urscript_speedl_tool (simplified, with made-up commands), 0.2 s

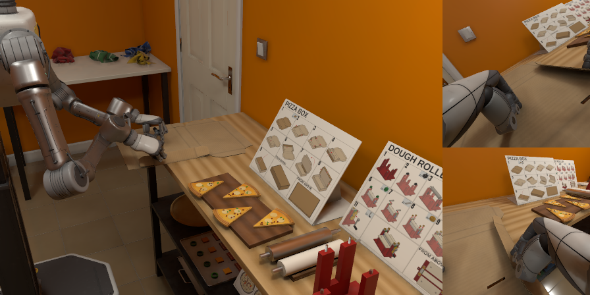R -242 777 1504, 21 82 54, 94 0 -35, 0, tips 23 48 87, 19 53 135, 6 47 80, -11 43 71. L -259 795 1677, 38 92 -11, -92 36 -18, 0, tips 23 -48 86, 19 -52 134, 7 -47 80, -11 -43 71. Base. Camera 810, 0 44 90, 100 0 0

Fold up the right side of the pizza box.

right: speedl(in_tool([0.003, 0.000, -0.008, 0.00, 0.00, 0.00]), a=5)
right: rq_move(255)
right: set_thumb([0.000, 0.000, 0.000])
right: set_index([0.001, -0.007, -0.001])
right: set_middle([0.000, 0.000, 0.000])
right: set_ring([0.000, 0.000, 0.000])
left: speedl(in_tool([0.000, 0.000, 0.000, 0.00, 0.00, 0.00]), a=5)
left: rq_move(255)
left: set_thumb([0.000, 0.000, 0.000])
left: set_index([0.000, 0.000, 0.000])
left: set_middle([0.000, 0.000, 0.000])
left: set_ring([0.000, 0.000, 0.000])
set_base([0.000, 0.000, 0.00])
